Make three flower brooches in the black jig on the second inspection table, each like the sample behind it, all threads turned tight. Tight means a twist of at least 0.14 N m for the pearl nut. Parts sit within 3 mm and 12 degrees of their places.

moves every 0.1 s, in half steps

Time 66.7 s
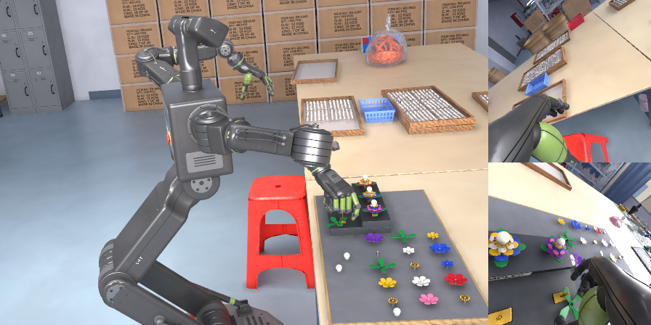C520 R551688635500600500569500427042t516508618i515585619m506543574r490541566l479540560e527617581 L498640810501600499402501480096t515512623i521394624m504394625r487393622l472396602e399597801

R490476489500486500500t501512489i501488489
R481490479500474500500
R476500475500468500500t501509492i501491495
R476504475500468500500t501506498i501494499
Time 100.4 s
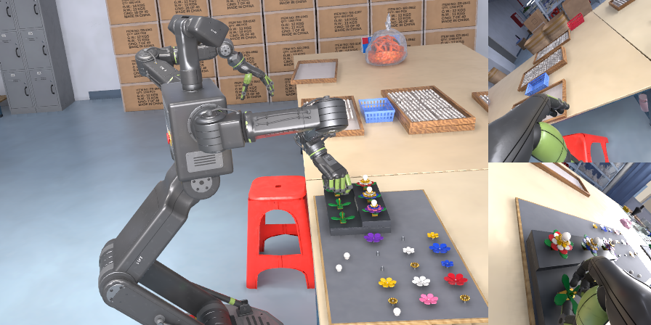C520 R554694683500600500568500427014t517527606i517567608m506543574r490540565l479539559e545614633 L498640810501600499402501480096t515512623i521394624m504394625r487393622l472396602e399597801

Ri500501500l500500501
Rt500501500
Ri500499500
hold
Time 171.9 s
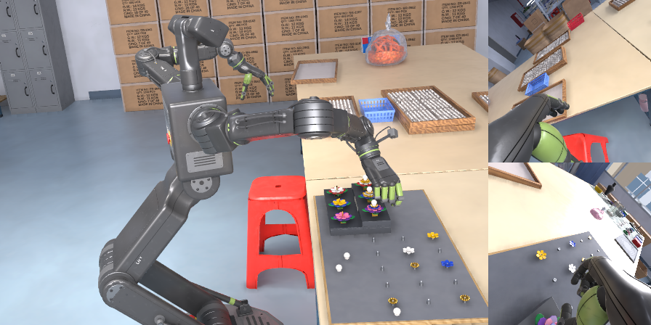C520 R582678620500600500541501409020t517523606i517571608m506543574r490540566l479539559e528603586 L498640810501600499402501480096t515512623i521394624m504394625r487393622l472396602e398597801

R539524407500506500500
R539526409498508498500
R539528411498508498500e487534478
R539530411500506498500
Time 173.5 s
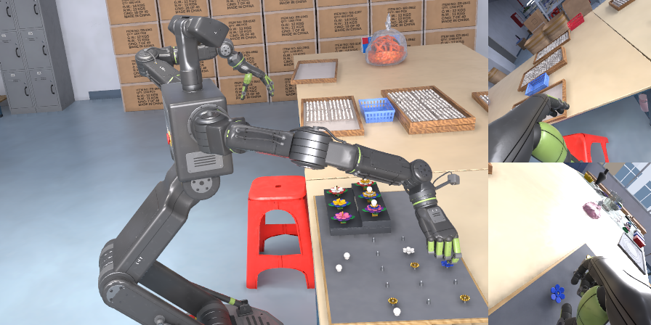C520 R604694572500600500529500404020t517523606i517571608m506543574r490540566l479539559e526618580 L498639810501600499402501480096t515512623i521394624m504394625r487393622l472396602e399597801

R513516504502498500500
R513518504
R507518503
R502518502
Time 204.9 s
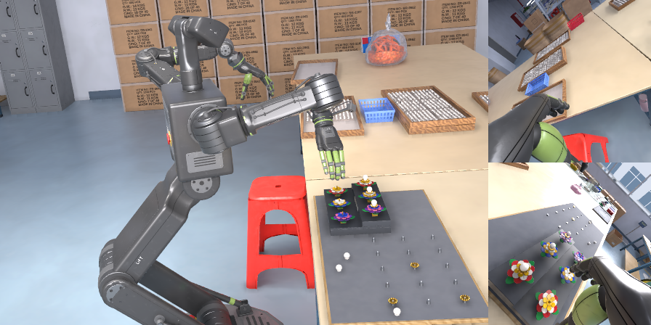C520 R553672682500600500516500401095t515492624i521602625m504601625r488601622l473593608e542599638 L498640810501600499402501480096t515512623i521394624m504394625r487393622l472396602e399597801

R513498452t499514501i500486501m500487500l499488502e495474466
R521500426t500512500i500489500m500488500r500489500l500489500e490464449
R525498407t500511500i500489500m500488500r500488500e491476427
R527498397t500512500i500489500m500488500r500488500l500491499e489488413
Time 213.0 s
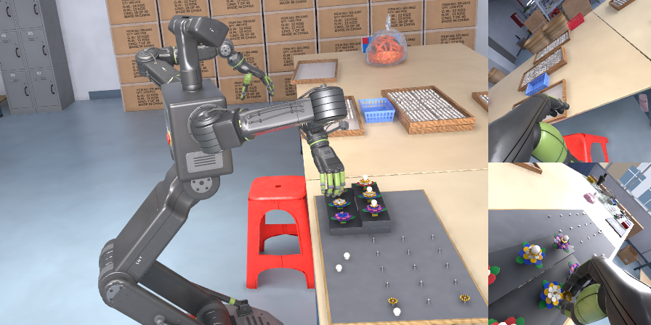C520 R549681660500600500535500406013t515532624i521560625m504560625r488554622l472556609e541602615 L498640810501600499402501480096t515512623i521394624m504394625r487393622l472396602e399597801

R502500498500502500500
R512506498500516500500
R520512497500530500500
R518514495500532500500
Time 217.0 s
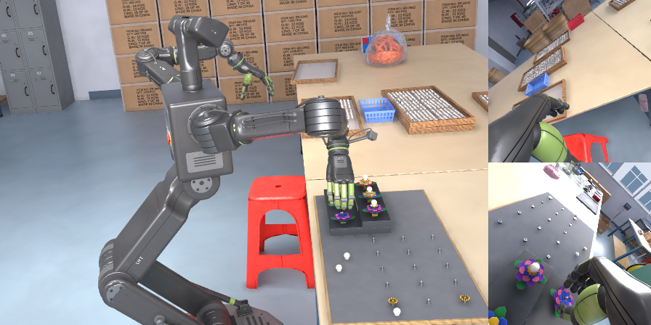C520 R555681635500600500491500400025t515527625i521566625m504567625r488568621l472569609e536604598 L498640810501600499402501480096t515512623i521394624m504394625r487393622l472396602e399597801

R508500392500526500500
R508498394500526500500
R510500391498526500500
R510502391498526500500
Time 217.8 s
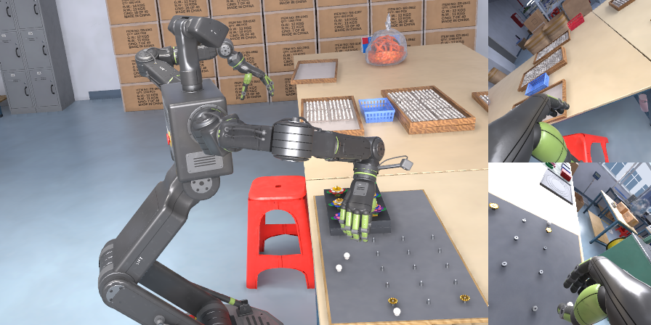C520 R559682588500600501454500411025t515527625i521566625m504567625r488568621l472569609e515608570 L498639810501600499402501480096t515512623i521394624m504394625r487393622l472396602e398597801

R510512393498526500500
R508512394498526500500
R508514394498526498500
R509516396498526498500
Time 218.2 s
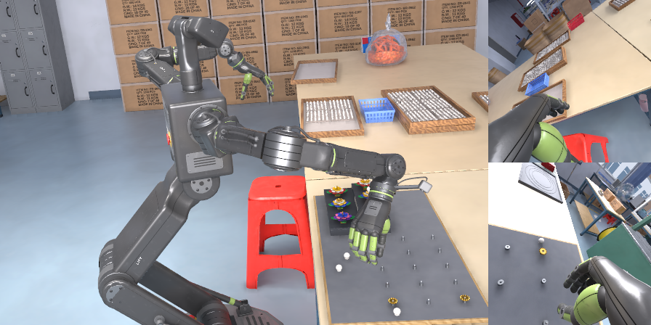C520 R562686564500600500437500422025t515527625i521566625m504567625r488568621l472569609e509612566 L498639810501600499402501480096t515512623i521394624m504394625r487393622l472396602e398597801

R509516396500524500500
R509516398500524500500
R509516410498522498500
R509512428498518498500
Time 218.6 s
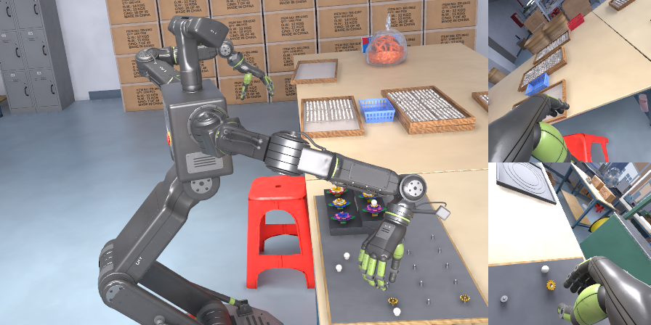C520 R563690543500600501424500435025t515527625i521566625m504567625r488568621l472569609e511615567 L498639810501600499402501480096t515512623i521394624m504394625r487393622l472396602e399597801

R507506454498510500500
R504502483498504500500
hold
hold
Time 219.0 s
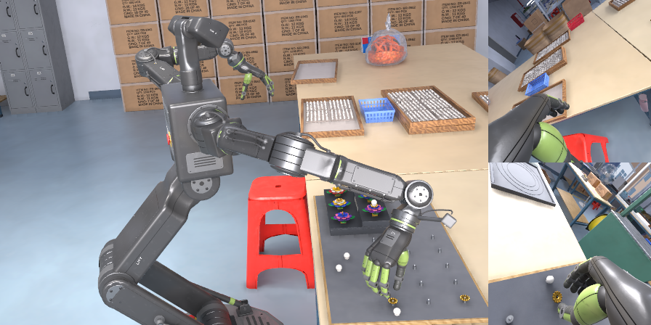C520 R564690539500600500422500437025t515527625i521566625m504567625r488568621l472569609e514616569 L498639810501600500402501480096t515512623i521394624m504394625r487393622l472396602e399597801

hold
R500498500
R500498502
hold
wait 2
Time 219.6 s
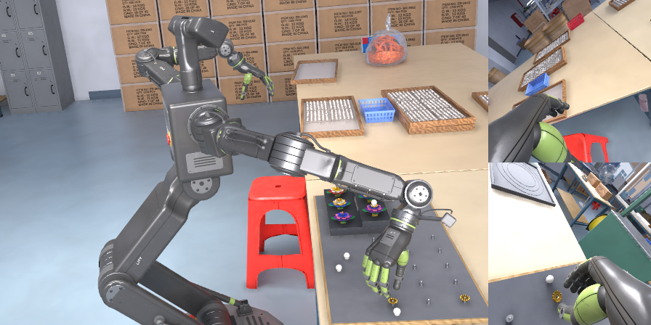C520 R564690539500600500422500437025t515527625i521566625m504567625r488568621l472569609e514616569 L498639810501600499402501480096t515512623i521394624m504394625r487393622l472396602e399597801

R503506495
R507512491
R507516491
R505518493
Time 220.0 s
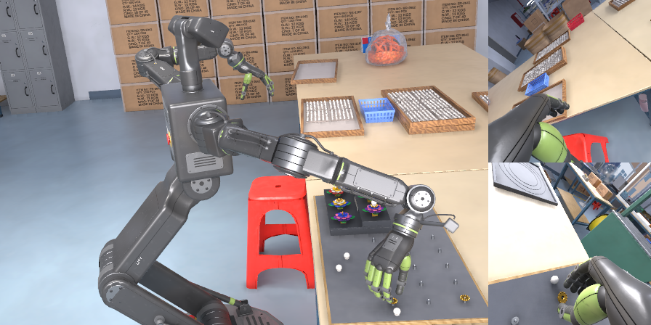C520 R565693538500600500422500437025t515527625i521566625m504567625r488568621l472569609e516618570 L498639810501600499402501480096t515512623i521394624m504394625r487393622l472396602e399597801

R502522498e503518504 Le500498500
R500522500e500520502
R498514498
hold
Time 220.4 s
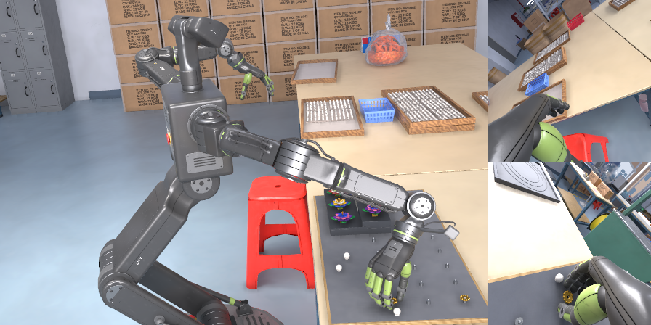C520 R565697537500600500422500437025t515527625i521566625m504567625r488568621l472569609e516621571 L498639810501600499402501480096t515512623i521394624m504394625r487393622l472396602e399597801

R500502502
hold
Rt500499500
R500498500
R500494500t500505500i500497501m500495500r500495500l500495500
hold
Rt500506500i500496500m500495500r500495500l501495500
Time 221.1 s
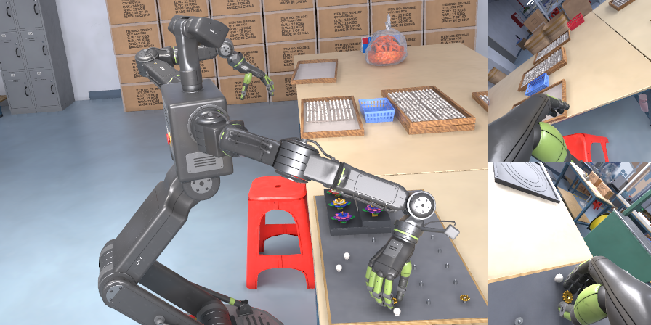C520 R565697537500600500422500437019t515530625i521565626m504563625r488564622l472565609e516621571 L498639810501600500402501480096t515512623i521394624m504394625r487393622l472396602e399597801

R498496502t500505500i500493500m500495500r500495500l501495500
Rt500505500m500495500r500495500l500495500
Rt500500499i500494500m500494500r500495500l500495500
Rt500504499i499498499m500499499r500494500l500495500
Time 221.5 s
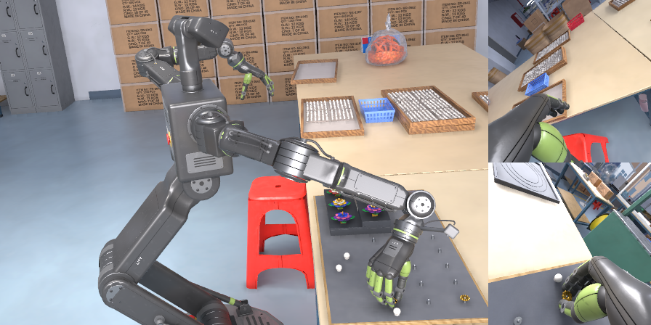C520 R565696537500600500422500437012t515532625i521559626m504559626r488558622l472559609e516621570 L498639810501600499402501480096t515512623i521394624m504394625r487393622l472396602e399597801

hold
Rt500506499
hold
R500498500
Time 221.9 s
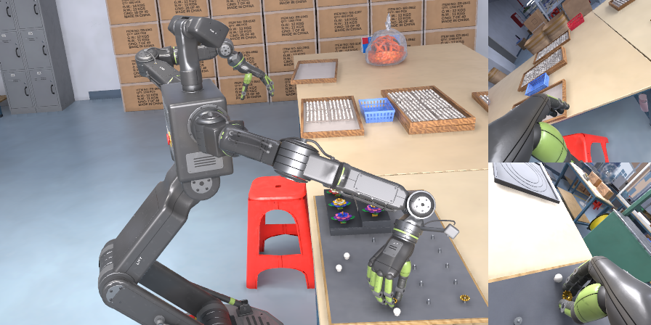C520 R565696537500600500422500437012t516533625i521560626m503560625r488554622l472556609e516621570 L498639810501600499402501480096t515512623i521394624m504394625r487393622l472396602e399597801

hold
hold
R500490500
R500482500
R500474500
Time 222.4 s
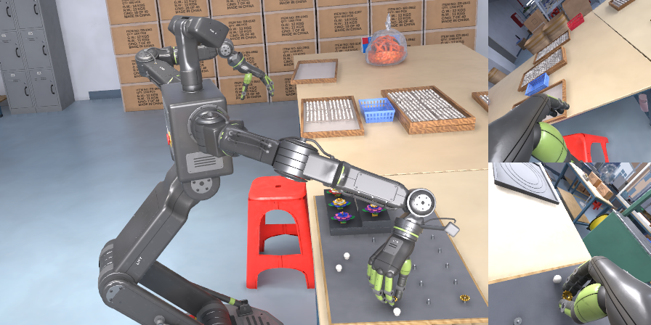C520 R565695537500600500422500437012t516533625i521560626m503560625r488554622l472556609e516620570 L498639810501600500402501480096t515512623i521394624m504394625r487393622l472396602e399597801

R499472506
R495474531500502500500
R491478560500506500500
R490478582500508500500
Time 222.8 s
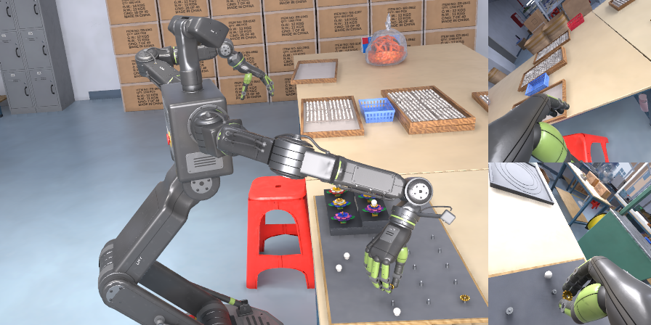C520 R564689544500600500421500439012t516533625i521560626m503561625r488554622l473556609e513617568 L498639810501600500402501480096t515512623i521394624m504394625r487393622l472396602e399597801

R488476595500508500500
R487476601502510500500
R487478601502510500500
R489480601500510500500
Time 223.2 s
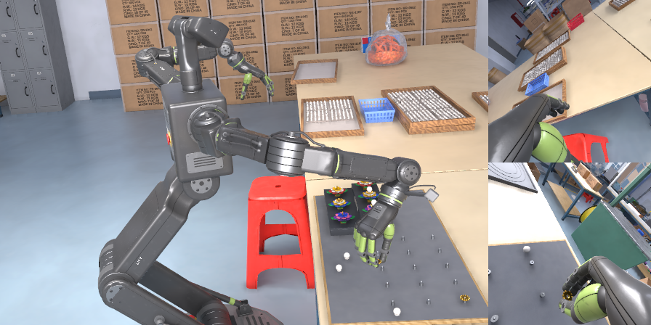C520 R561684565501600500417500444012t515533625i521560626m503561625r488554622l473556609e511615567 L498639810501600500402501480096t515512623i521394624m504394625r487393622l472396602e399597801

R487480603500510502500e516486514
R487484603502510502500t499504499
R487486603502510500500
R487490603502510502500
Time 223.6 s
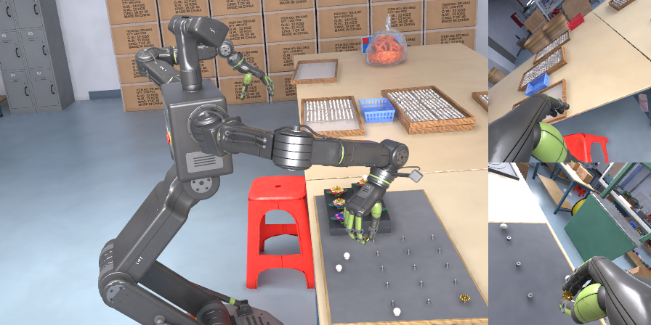C520 R558681587501600499413500450012t515533625i521560626m503561625r488554622l473556609e516613570 L498640810501600499402501480096t515512623i521394624m504394625r487393622l472396602e399597801

R487492601502510502500
R487494603502510502500
R487496605502510500500e536492537
R487500603502508500500e539494543
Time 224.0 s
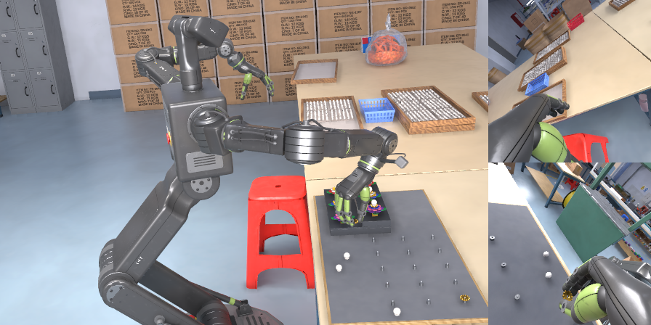C520 R555679609501600499410500457012t515533625i521560626m503561626r488554622l473556609e523612577 L498639810501600499402501480096t515512623i521394624m504394625r487393622l472396602e399597801

R487502601502508500500e539498547
R487502601502510502500e540502551
R487502599502510502500e538504553
R489504578502508500500e529500544
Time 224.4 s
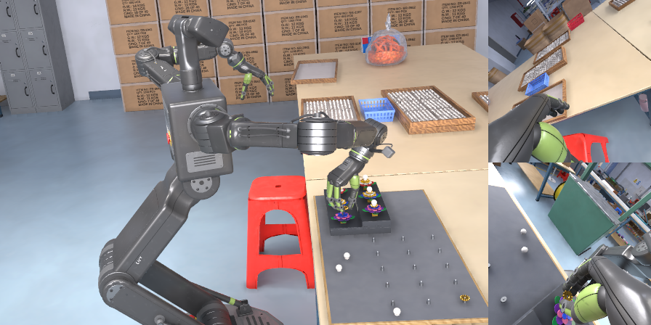C520 R552680631500600500407500463012t515533625i521560626m503561626r488554622l473556609e531612588 L498640810501600499402501480096t515512623i521394624m504394625r487393622l472396602e399597801

R492504558502506500500
R496500529
R497500507
hold
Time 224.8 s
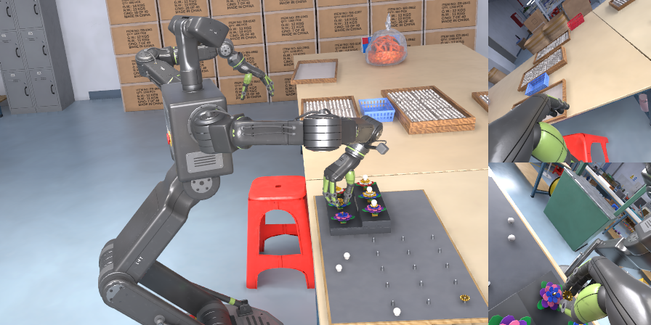C520 R551680640500600500406500465012t515533625i521560626m503561626r488554622l473556609e534612593 L498640810501600499402501480096t515512623i521394624m504394625r487393622l472396602e399597801

R500500498
hold
hold
R502506488500498500500
R505512479500496500500
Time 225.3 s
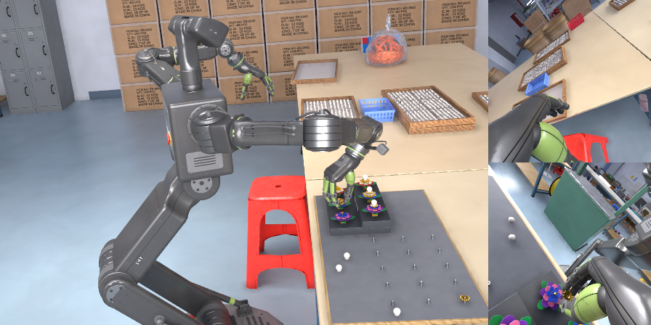C520 R551681639500600500406500465012t515533625i521560626m503561626r488554622l473556609e534613592 L498640810501600499402501480096t515512623i521394624m504394625r487393622l472396602e399597801

R505514479500496500500
R504514485
R503512491500498500500
R499508496
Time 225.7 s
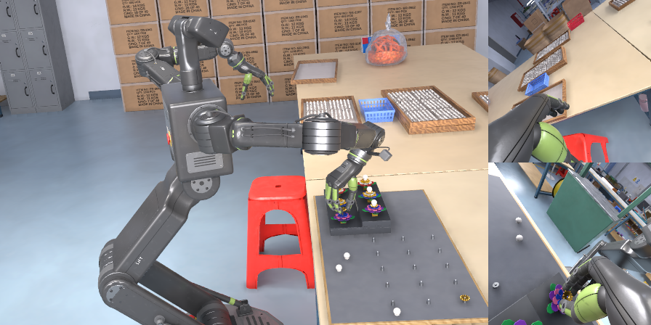C520 R552684636500600500407500462012t515533625i521560626m503561626r488554622l473556609e534614591 L498640810501600499402501480096t515512623i521394624m504394625r487393622l472396602e399597801

R500508498
R500508498
hold
hold
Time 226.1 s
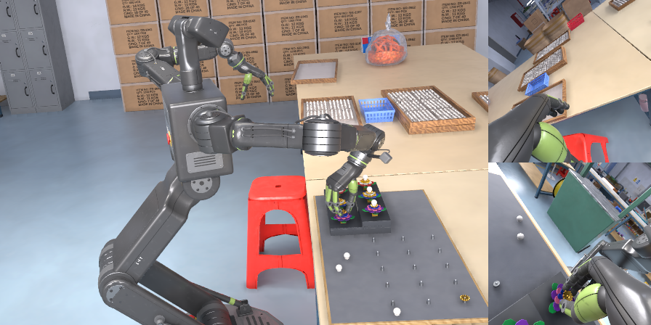C520 R552686636500600500407500462012t515533625i521560626m503561626r488554622l473556609e534615592 L498640810501600499402501480096t515512623i521394624m504394625r487393622l472396602e399597801

hold
hold
hold
R498500498
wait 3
Rt500502500i500499500m500499500
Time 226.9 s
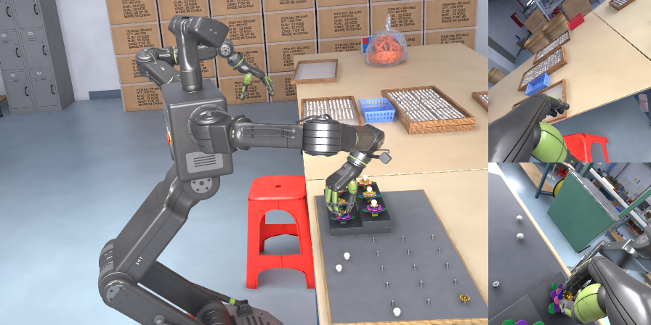C520 R552686636500600500407500462012t515533625i521560626m503561626r488554622l473556609e534615591 L498640810501600499402501480096t515512623i521394624m504394625r487393622l472396602e399597801

Rt499500500i500499500m500499500
Rt500498500i500502500m500502500r500502500l500502500
Rt500496500i500504500m500505500r500505500l500505500
Rt501492499i500508499m500508499r500513500l500512500
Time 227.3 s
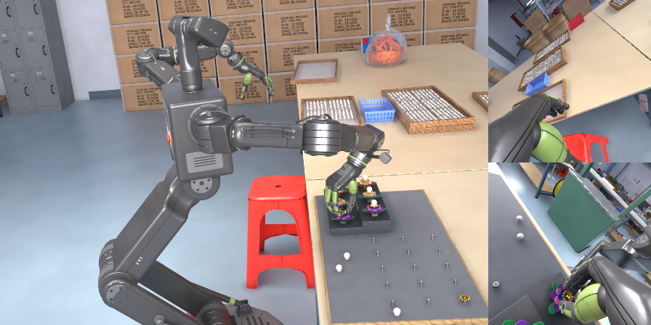C520 R552686636500600500407500462016t514531625i521562626m503563626r488556622l472558609e534615591 L498640810501600499402501480096t515512623i521394624m504394625r487393622l472396602e399597801

Rt501494500i500506500m500505500
Rt500497500i500503500r500508500l500508500
Rm501499500
hold
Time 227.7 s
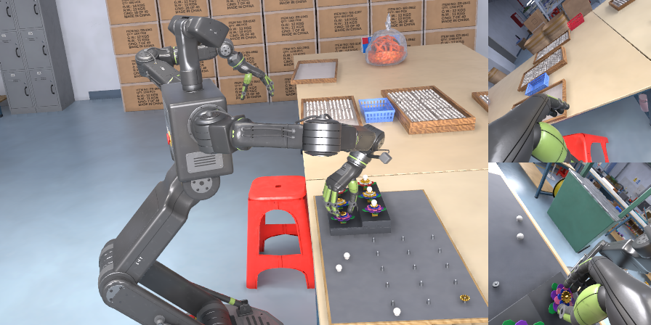C520 R552686636500600500407500462027t515526625i521567626m504567625r488567622l472569609e534615591 L498640810501600499402501480096t515512623i521394624m504394625r487393622l472396602e399597801

hold
R500486498
R503472493500498500500
R512472474500488500500
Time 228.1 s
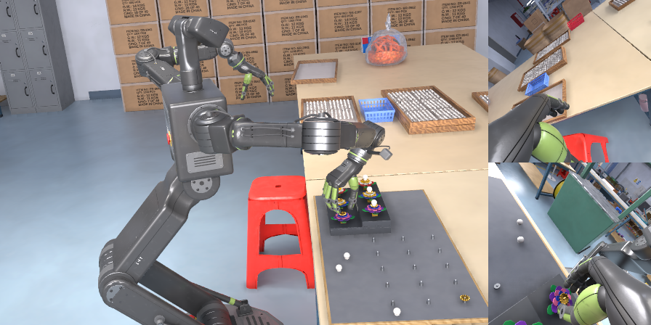C520 R553682634500600500408500461026t515526625i521567626m504567625r488567622l472569609e533614591 L498640810501600499402501480096t515512623i521394624m504394625r487393622l472396602e399597801

R521480454500476500500
R527492439500468500500e493478491
R532498432500466500500t500501500e490474489
R534498432500464500500
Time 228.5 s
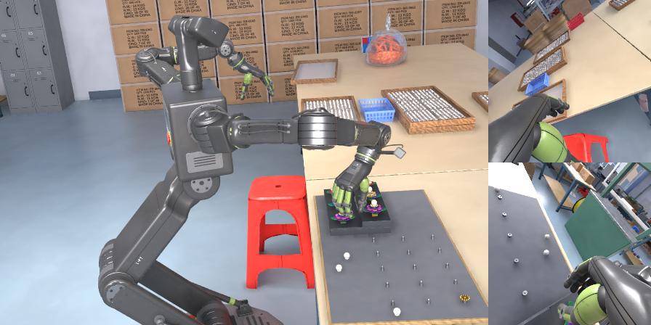C520 R559681621500600500420500440026t515526625i521567626m504567625r488567622l472569609e531609588 L498640810501600499402501480096t515512623i521394624m504394625r487393622l472396602e399597801

R532498430498464500500
R532498430498464498500
R534500430500464498500
R532500432500464500500
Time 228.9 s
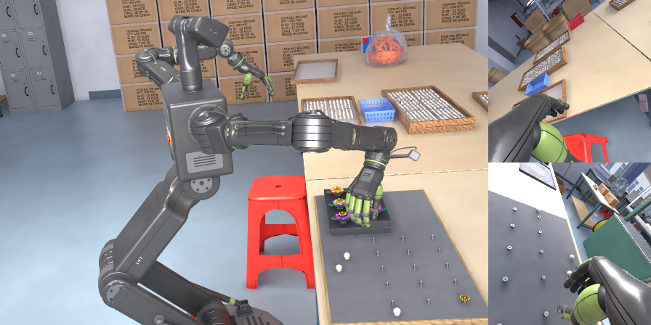C520 R567681606500600500439500420025t515527625i521567626m504567625r488567622l472569609e527609583 L498640810501600499402501480096t515512623i521394624m504394625r487393622l472396602e399597801

R534500432500464500500
R534500430500464500500
R534500430500464500500
R532502432498464498500
